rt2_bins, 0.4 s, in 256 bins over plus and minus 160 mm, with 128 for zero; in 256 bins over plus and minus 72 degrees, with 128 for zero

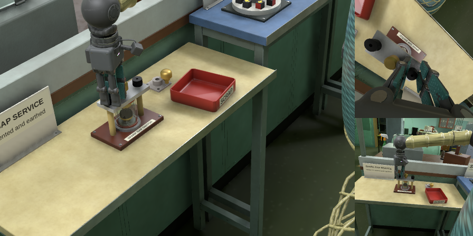R 718 156 135, 0 0 -100, -16 99 0, 24. Base. Camera 11 1174 918, 38 -72 -58, -90 -43 -6

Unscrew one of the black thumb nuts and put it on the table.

0 128 127 128 128 128 138 254 128 128 128
